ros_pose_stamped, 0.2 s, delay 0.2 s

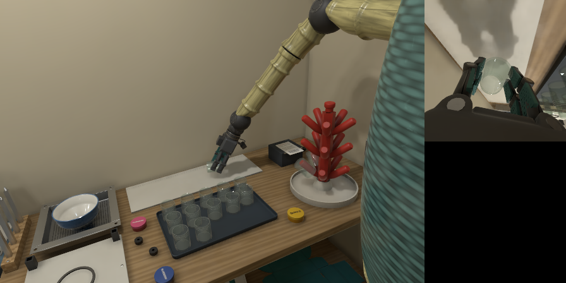R 885 -264 65, 34 35 -87, -72 69 0, 50. Camera 72 430 673, 70 -58 -42, -67 -74 -9
pose: {position: {x: 0.8851, y: -0.2640, z: 0.0646}, orientation: {x: -0.378, y: 0.890, z: 0.101, w: 0.233}}
gripper: {position: 0.0499}

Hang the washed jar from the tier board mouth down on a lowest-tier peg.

pose: {position: {x: 0.8682, y: -0.3291, z: 0.1136}, orientation: {x: -0.363, y: 0.911, z: 0.095, w: 0.171}}
gripper: {position: 0.0406}
